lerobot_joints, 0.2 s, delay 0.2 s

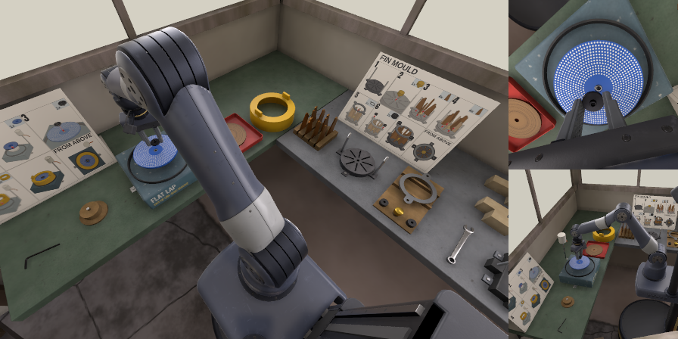R joints -4 44 68 0 68 -158, 594 36 163, 1 0 -100, 32 95 0, 30. Torso joints 499. Base. Camera -4 107 714, 43 -37 -82, -65 -76 0
{"j1.pos": -3.8, "j2.pos": 43.8, "j3.pos": 67.7, "j4.pos": -0.2, "j5.pos": 67.9, "j6.pos": -157.6, "grip.pos": 28, "t1.pos": 499.3, "forward.pos": 0.0, "left.pos": 0.0, "turn_left.pos": 0.0}

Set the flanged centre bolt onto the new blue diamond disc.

{"j1.pos": -5.0, "j2.pos": 44.9, "j3.pos": 68.5, "j4.pos": 0.2, "j5.pos": 65.9, "j6.pos": -166.3, "grip.pos": 0, "t1.pos": 499.4, "forward.pos": 0.0, "left.pos": 0.1, "turn_left.pos": 0.0}
